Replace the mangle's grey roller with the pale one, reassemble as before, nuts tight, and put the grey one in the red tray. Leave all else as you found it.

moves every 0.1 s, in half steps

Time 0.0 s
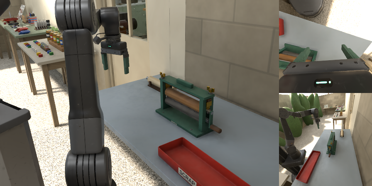C523 R464593526500600500420500560110e451522435

R501502499
B501504498
B504513493
B508526486
B511538480
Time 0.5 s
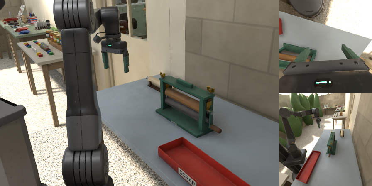C523 R464593531500600500422500562110e448522440

B514548474
B517554471
R499502501 B519558469
B519558468
B518556469
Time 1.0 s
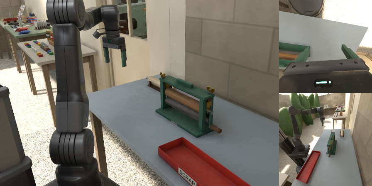C523 R461593555500600500429500571110e436522464

B516551472
B513544476
B510534481
B506522488
B503509495
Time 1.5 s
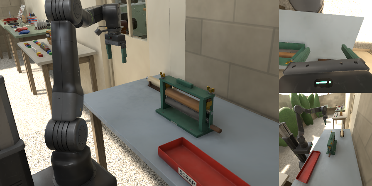C523 R462594570500600500434500575110e430522483

hold
hold
hold
hold
hold
R523500486
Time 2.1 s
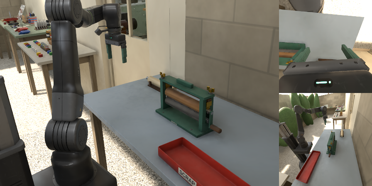C523 R462593569500600500434500575110e430522483

R547498471500502500500
R569498459500506500500
R580498453500508500500
R586498451500508500500
R587496449500508500500
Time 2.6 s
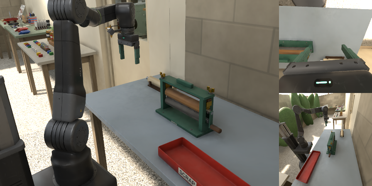C523 R480592558499600500438500579110e434521479

R587496449500508500500
R587496449499508499500
R587498449500508497500
R587498452501508499500
R583498453500508500500
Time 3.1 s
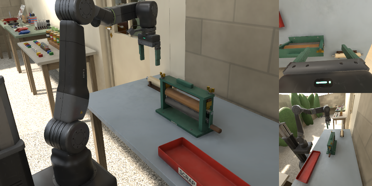C523 R504591544500600501444499583110e441521477

R574498456499506499500
R557498467499504499500
R537500478
R517502489
R504500496
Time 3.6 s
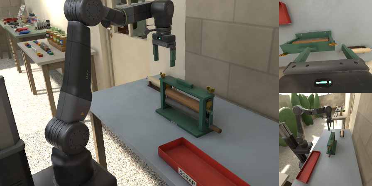C523 R518590537500600500447500585110e447523478

hold
hold
hold
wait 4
R499504499
hold
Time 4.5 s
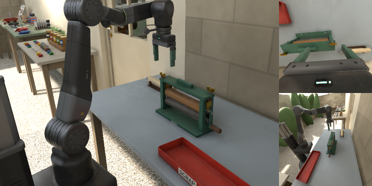C523 R518591537500600500447500585110e447523478

hold
hold
R498512507500524500460
R497524514500546500460
R497528517500556500460
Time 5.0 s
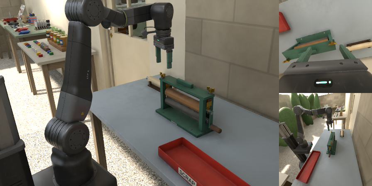C523 R518594539500600500468500595085e448523479

R497524514501562499460
R498524513500564500460
R498524513500562500500
R498524513500562500500
R497524511500564500500
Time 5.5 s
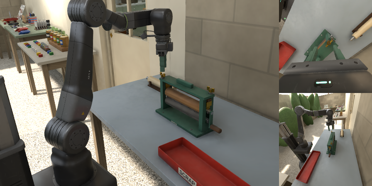C523 R517600542500600500527500596042e449524482

R497526511500564500500
R497524511501562499500
R497524508501562499500
R497526508501562501500
R498528507501554501500
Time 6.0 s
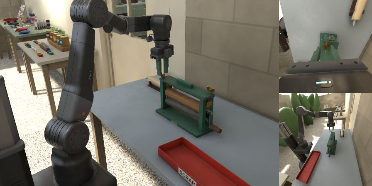C523 R517607545500600500576500565034e450526485

R499526504500544500500
R499516501500524500500
R500508500500508500500
hold
hold
R499500499
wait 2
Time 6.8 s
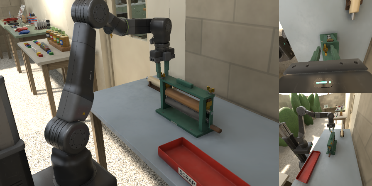C523 R517610546500600500585500552034e451526486

hold
R500502500500500500466
hold
hold
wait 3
R499500499501476499500
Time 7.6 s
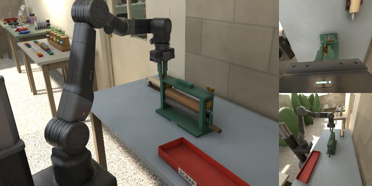C523 R517610546500600500585500552015e451526486

R499500499501432499500
R499500499500404500500
R499500499500396500500
R499500499500394500500
R499500499500394500500
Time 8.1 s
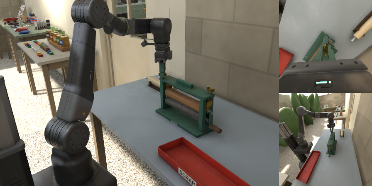C523 R517610546500600500519500598015e451526486

R499500499500394500500
R499500499500394500500
R499500499500394500500
R499500499501394499500
R499500499501418499500
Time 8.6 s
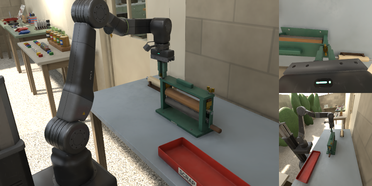C523 R517610546500600500427500569015e451526486

R499500499500460500500
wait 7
R499500499500500500535
hold
hold
hold
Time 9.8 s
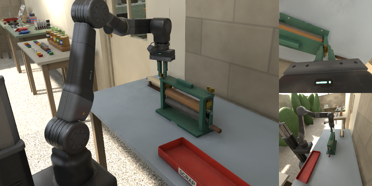C523 R517610546500600500416500555016e451526486

hold
hold
hold
hold
R502494482
R506484455
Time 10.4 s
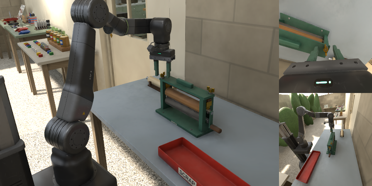C523 R517609545500600500416500555050e450526485

R517480445
R533490460
R547500488
R551500521
R533502546
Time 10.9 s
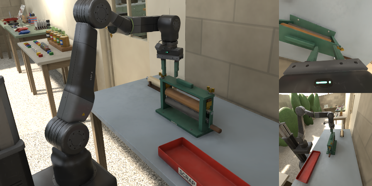C523 R526606538499600500416499555050e454527484

R506502555
R477502542
R452500513
R448500481
R461500451
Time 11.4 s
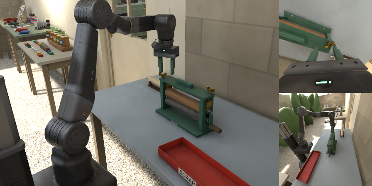C523 R520606545500600500416500555050e452526486

R490502443
R522500457
R544502485
R551500518
R536502543
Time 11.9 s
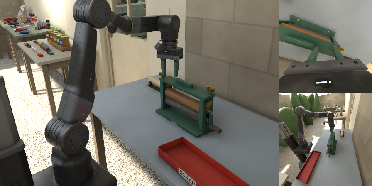C523 R526606538499600500416499555050e454526484

R509502555
R478502543
R453500515
R448500484
R460500453
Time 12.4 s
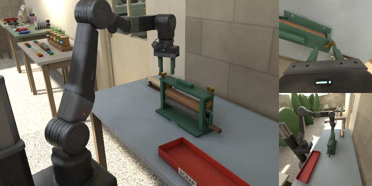C523 R520606545500600500416500555050e452527486

R488500442
R521500452
R541502482
R551500515
R539502543
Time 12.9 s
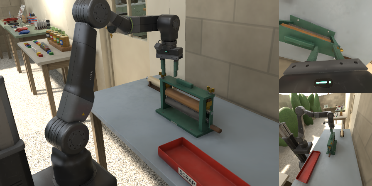C523 R525605538499600500416499555050e454526484

R512502555
R479500545
R453500518
R447500485
R458500454
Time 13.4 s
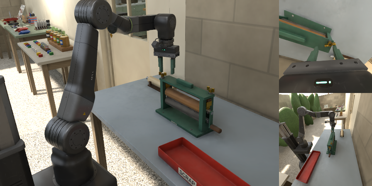C523 R521605545500600500416500555050e452527486

R485500442
R519502451
R541502480
R551502515
R537502542
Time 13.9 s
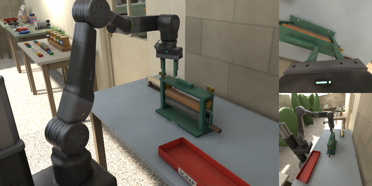C523 R525605538499600501416499555050e454526483

R515502555
R482500545
R454500519
R448500486
R457500455
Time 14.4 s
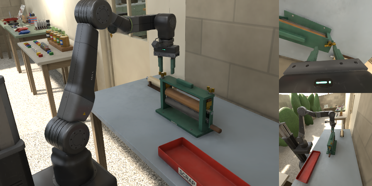C523 R520605545500600500416500555050e452527486

R474506467
R487518513
R494522537
hold
R499502501
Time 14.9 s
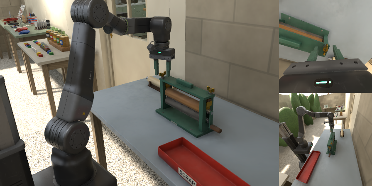C523 R517608546500600500416500555050e450526486

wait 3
R500502500500500500460
R500502500500500500460
R499502499500500500460
R499500499
R499500499500500500460
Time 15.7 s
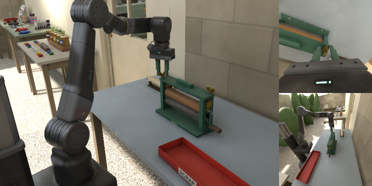C523 R517608546500600500416500555020e450526486

R500502500500500500480
hold
hold
R499492499
R499474499
R496464499
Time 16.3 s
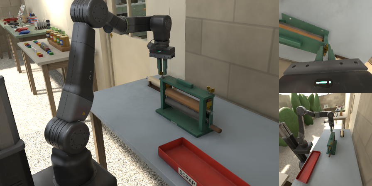C523 R517605546500600500416500555014e450526485

R490472498
R475494500500502500500
R451518498500508500500
R429538496500512500500
R419550494500516500500
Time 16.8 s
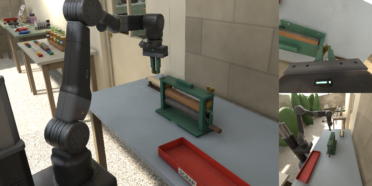C523 R506606545500600500419500559014e444523481

R415560496500520500500
R415566496500522500500
R421568496500520500500
R424570496501520501500
R427574496501520501500
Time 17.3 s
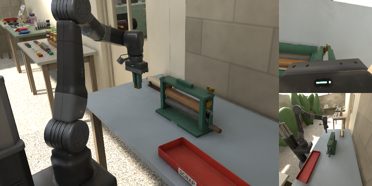C523 R484624545500600500432500574014e436521479

R429578496500520500500
R436582497500520500500
R446588496501520501500
R462584498501514501500
R479572498500508500500
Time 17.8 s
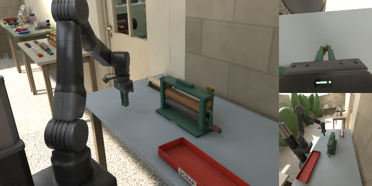C523 R468646544500600500446500584014e434523487

R493554498
R499536499
R501520499
R500508500
hold
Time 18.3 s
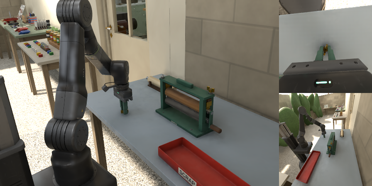C523 R467655544500600500448500585014e436526493

hold
hold
hold
R501502499
R503502500
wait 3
R500504500500500500518
hold
hold
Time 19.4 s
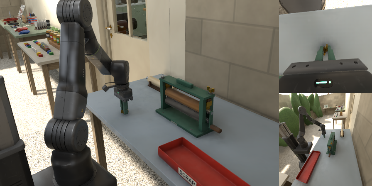C523 R468655544500600500447500585014e436526493

hold
hold
hold
R500486497
R503460497
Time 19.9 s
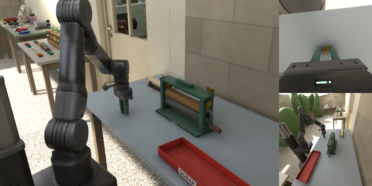C523 R468653544500600500447500585032e436526493

R511434500
R523416500
R534408501
R545410501
R555416502
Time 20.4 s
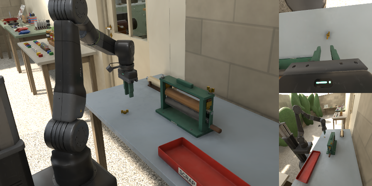C523 R477629544500600500447500585032e434521480

R561420502
R566426503
R575432503
R581438503
R585446504
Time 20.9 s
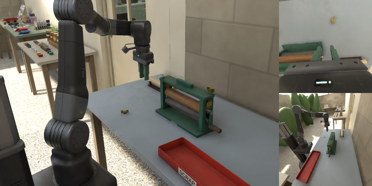C523 R497609545500600500447500585032e439521478

R586458503
R588476504
R575498503
R554522501
R530534499
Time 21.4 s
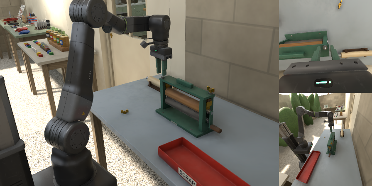C523 R516607546500600500447500585032e450525485

R511534500
R500524500
R499512499
hold
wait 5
R500502500500500500468
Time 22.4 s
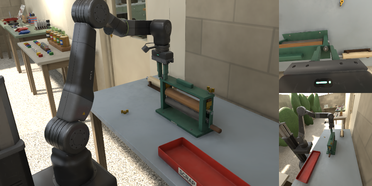C523 R517611546500600500447500585032e451526486

hold
hold
hold
hold
hold
R499492499
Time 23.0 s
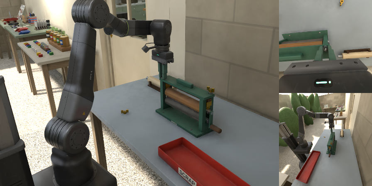C523 R517611546500600500447500585017e451526486

R499472499
R499460499
R499458499
R492470500
R479490501
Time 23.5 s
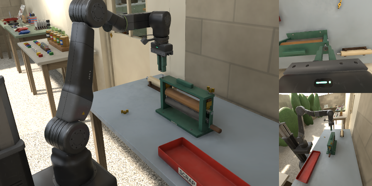C523 R516602546500600500448500585017e449525485

R460518505
R440544507
R429560507
R425568509
R428576509
